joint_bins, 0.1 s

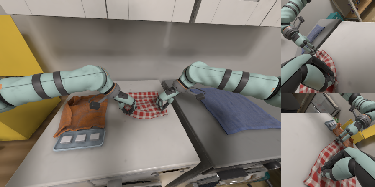R joints 104 77 -81 101 147 -69 -34, 535 -175 135, 3 -1 -100, 1 100 -1, 0, tips 12 37 104, 18 44 106, 3 44 105. L joints 106 52 -75 98 128 -63 -9, 524 -6 136, 3 0 -100, 0 100 0, 0, tips 14 -36 102, 18 -48 104, 4 -48 104. Torso joints 121. Base. Head -8 22. Camera 246 -14 472, 76 -13 -63, -13 -99 4

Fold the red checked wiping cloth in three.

128 128 128 128 128 128 128 0 128 123 129 128 132 129 128 131 128 128 128 128 128 128 128 128 0 128 128 128 128 128 128 128 128 128 128 128 128 128 128 128
